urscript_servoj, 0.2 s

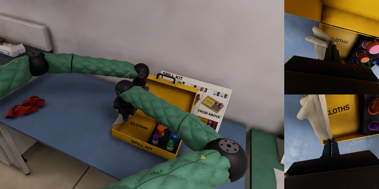R joints 94 47 -99 113 -97 78 -112, 740 -168 904, 12 4 -99, -1 -100 -4, 4. L joints 92 4 -98 67 -82 88 -119, 873 -168 903, -9 4 -99, -1 -100 -4, 3. Torso joints 610. Base. Camera 84 -507 1634, 74 29 -61, 40 -91 6
servoj([1.6333, 0.8162, -1.7276, 1.9728, -1.6849, 1.3641, -1.9539]) # right
rq_move(245) # right
servoj([1.6112, 0.0742, -1.7184, 1.1607, -1.4231, 1.5289, -2.0740]) # left
rq_move(249) # left
set_torso([0.610])
set_base([0.000, 0.000, 0.0000])

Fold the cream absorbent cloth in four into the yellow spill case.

servoj([1.5907, 0.8639, -1.7363, 1.9742, -1.7119, 1.3063, -1.9918]) # right
rq_move(255) # right
servoj([1.5864, 0.0136, -1.7480, 1.0958, -1.4388, 1.5233, -2.0762]) # left
rq_move(242) # left
set_torso([0.615])
